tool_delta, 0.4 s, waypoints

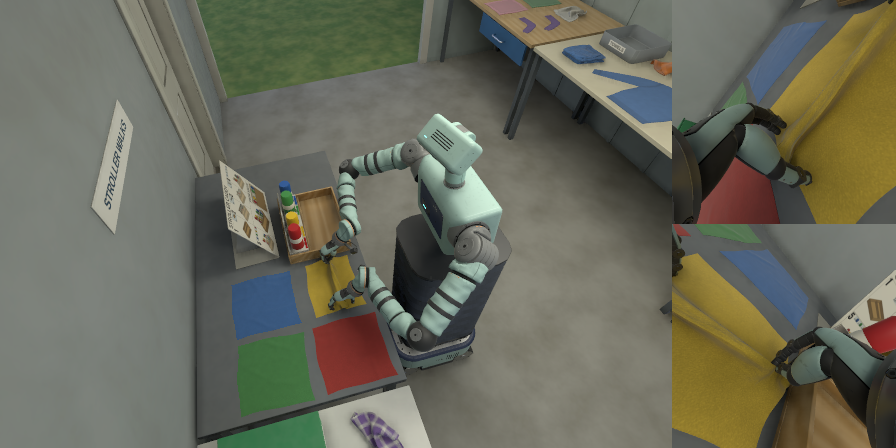R -115 1308 888, 0 100 0, -98 0 -18, 0, tips 12 43 101, 21 46 104, 1 44 106. L -64 1341 703, 1 100 0, 98 -1 21, 68, tips 12 1 104, 18 -80 105, 3 -80 106. Base. Camera 1356, -5 77 64, 100 7 0

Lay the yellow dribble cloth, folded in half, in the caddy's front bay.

Rt504521487i495484492m504489494 L500500504500500500499t500500500i500500500m500500500 B500500500
